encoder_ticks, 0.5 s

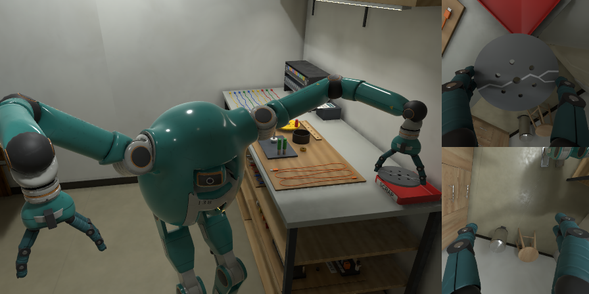R joints 52 133 -25 100 -51 90 96, 367 -485 296, 0 0 -100, 0 100 0, 126, tips 0 -75 146, 12 74 147, -12 74 147. L joints 81 111 -65 85 -71 84 13, 423 588 158, 1 0 -100, 96 28 1, 126, tips 0 78 144, 12 -73 147, -12 -72 145. Torso joints 403. Base. Camera 970 -461 785, -77 45 -45, 52 86 -2
2639,3557,1763,3190,1463,3073,3143,126,0,-75,146,12,74,147,-12,74,147,2975,3314,1310,3017,1236,3003,2193,126,0,78,144,12,-73,147,-12,-72,145,403,0,0,2048

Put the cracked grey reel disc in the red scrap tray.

2637,3556,1764,3189,1462,3073,3143,126,0,-75,146,12,74,147,-12,74,147,2912,3274,1279,2711,1278,3006,1961,118,0,55,151,12,-62,150,-12,-47,150,403,0,0,2048
